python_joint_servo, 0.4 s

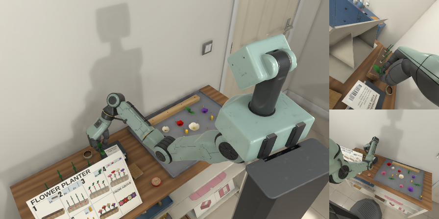R joints -25 41 75 42 -104 -65, 579 388 180, -5 7 -100, -26 96 8, 0, tips 19 42 148, 21 69 150, 8 53 83, -13 50 73. Torso joints 674. Base. Camera -337 438 1215, 68 -30 -67, -41 -91 -1
arm.servo_j([-0.434, 0.709, 1.311, 0.740, -1.817, -1.127])
arm.gripper.move(0.000)
arm.move_thumb(0.019, 0.042, 0.148)
arm.move_index(0.021, 0.069, 0.150)
arm.move_middle(0.008, 0.053, 0.083)
arm.move_ring(-0.013, 0.050, 0.073)
torso.move(0.674)
base.move(0.000, 0.000, 0.000)

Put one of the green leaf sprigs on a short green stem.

arm.servo_j([-0.534, 0.881, 1.042, 0.768, -1.832, -1.310])
arm.move_thumb(0.020, 0.044, 0.148)
arm.move_index(0.021, 0.067, 0.150)
arm.move_middle(0.008, 0.052, 0.083)
arm.move_ring(-0.013, 0.049, 0.074)
base.move(0.000, 0.000, -0.001)
